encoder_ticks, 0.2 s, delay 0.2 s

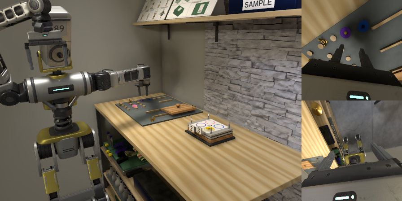R joints 157 13 -115 75 -27 105 -125, 337 -52 452, 0 0 -100, 0 -100 0, 110. L joints 88 101 96 60 -90 -82 -25, -308 633 77, -7 6 -100, 69 73 0, 48. Torso joints 408. Base. Camera 1311 -124 571, -85 43 -29, 46 89 -4
3835,2195,737,2897,1740,3241,626,110,3053,3201,3140,2734,1020,1119,1762,48,408,0,0,2048

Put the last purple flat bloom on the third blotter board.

3835,2195,737,2898,1740,3241,626,110,3118,3332,3140,2550,979,1175,1798,48,408,0,0,2048
